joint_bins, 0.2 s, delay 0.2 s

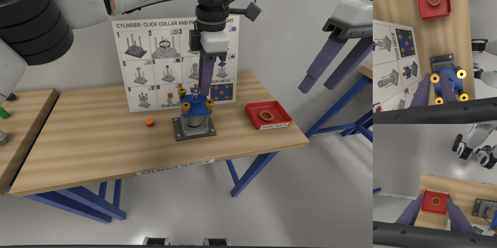R joints 123 54 -105 92 -71 102 -154, 463 -322 199, 0 0 -100, -19 98 0, 62. L joints 108 -6 -99 51 -70 93 -24, 524 -48 139, 0 1 -100, -99 -17 0, 23. Torso joints 281. Base. Head 0 50. Camera 147 1 425, 64 1 -77, 1 -100 0

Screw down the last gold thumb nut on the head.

128 128 128 128 128 128 128 124 125 128 134 128 121 131 37 0 128 128 128 128 128 128
